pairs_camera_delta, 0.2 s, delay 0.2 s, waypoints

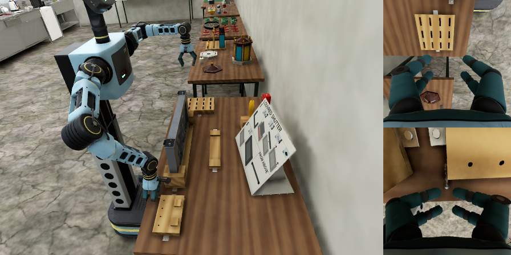R -177 315 1080, 2 80 60, -12 59 -80, 16, tips 19 -16 109, 19 16 109, -19 16 109, -19 -16 109. L -23 -428 1547, 9 80 59, -99 2 12, 57, tips 18 36 131, 19 -37 131, -19 -36 131, -19 36 131. Base. Camera 892, -8 -81 -59

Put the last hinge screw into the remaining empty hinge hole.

R: position x=+2 y=+8 z=+6 rotation rx=+0.0 ry=+0.1 rz=-0.1 grip=-1 thumb thumb_x=+0 thumb_y=+1 thumb_z=+0 index index_x=+0 index_y=+0 index_z=+0 middle middle_x=+0 middle_y=+0 middle_z=+0 ring ring_x=+0 ring_y=+0 ring_z=+0 | L: position x=+0 y=+0 z=+0 grip=+1 thumb thumb_x=+0 thumb_y=+1 thumb_z=+0 index index_x=+0 index_y=-1 index_z=+0 middle middle_x=+0 middle_y=-1 middle_z=+0 ring ring_x=+0 ring_y=+0 ring_z=+0 | base forward=+0 left=-1 turn_left=+0.0
